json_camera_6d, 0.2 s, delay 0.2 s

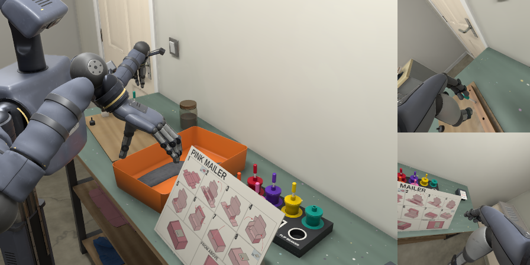R -108 46 954, 2 90 45, 100 -1 -2, 96, tips 15 -12 123, 21 106 124, 4 106 125, -13 107 122, -28 104 102. L -278 -234 2089, 2 90 44, 43 39 -82, 24, tips 15 -27 124, 24 -66 125, 6 -66 125, -10 -40 66, -21 -39 60. Base. Camera 1783, -2 -90 -44
{"right": {"position": [-0.108, 0.046, 0.954], "rotation": [0.008, -0.445, 0.895, 1.000, -0.013, -0.016], "gripper": 0.096, "thumb": [0.015, -0.012, 0.123], "index": [0.021, 0.106, 0.124], "middle": [0.004, 0.106, 0.125], "ring": [-0.013, 0.107, 0.122], "little": [-0.028, 0.104, 0.102]}, "left": {"position": [-0.278, -0.234, 2.089], "rotation": [0.904, -0.205, 0.374, 0.426, 0.390, -0.816], "gripper": 0.024, "thumb": [0.015, -0.027, 0.124], "index": [0.024, -0.066, 0.125], "middle": [0.006, -0.066, 0.125], "ring": [-0.010, -0.040, 0.066], "little": [-0.021, -0.039, 0.060]}, "base": [0.000, 0.000, 0.000]}

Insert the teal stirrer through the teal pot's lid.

{"right": {"position": [-0.108, 0.046, 0.954], "rotation": [0.008, -0.445, 0.896, 1.000, -0.013, -0.016], "gripper": 0.096, "thumb": [0.015, -0.012, 0.123], "index": [0.021, 0.106, 0.124], "middle": [0.004, 0.106, 0.125], "ring": [-0.013, 0.107, 0.122], "little": [-0.028, 0.104, 0.102]}, "left": {"position": [-0.318, -0.231, 2.126], "rotation": [0.850, -0.249, 0.465, 0.527, 0.372, -0.764], "gripper": 0.024, "thumb": [0.015, -0.027, 0.124], "index": [0.024, -0.067, 0.125], "middle": [0.006, -0.066, 0.125], "ring": [-0.010, -0.041, 0.065], "little": [-0.022, -0.039, 0.059]}, "base": [0.000, 0.000, 0.000]}
